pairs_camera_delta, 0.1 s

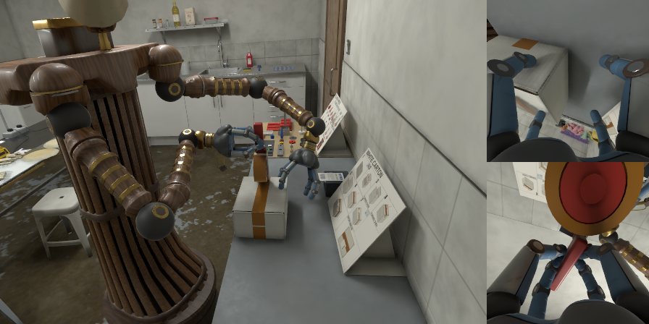R 65 -75 1175, 99 5 -14, 12 -82 56, 16, tips 0 -16 176, 20 15 174, 6 20 173, -12 -10 173. L 221 116 1326, -31 95 3, 69 21 69, 160, tips 0 90 179, 90 0 179, 0 -90 179, -90 1 179. Base. Camera 1544, -7 -90 -43

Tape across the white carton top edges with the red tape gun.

R: position x=+2 y=+2 z=+9 rotation rx=-1.6 ry=-0.2 rz=+0.4 grip=-15 thumb thumb_x=+0 thumb_y=+24 thumb_z=-16 index index_x=-29 index_y=-34 index_z=-21 middle middle_x=+10 middle_y=-32 middle_z=-23 ring ring_x=+29 ring_y=+28 ring_z=-23 | L: position x=+1 y=+5 z=+2 rotation rx=+1.2 ry=+0.0 rz=-1.4 grip=-15 thumb thumb_x=+0 thumb_y=+0 thumb_z=+0 index index_x=-2 index_y=-1 index_z=+0 middle middle_x=-2 middle_y=+14 middle_z=+3 ring ring_x=+0 ring_y=+0 ring_z=+0 | base forward=+0 left=+0 turn_left=+0.0
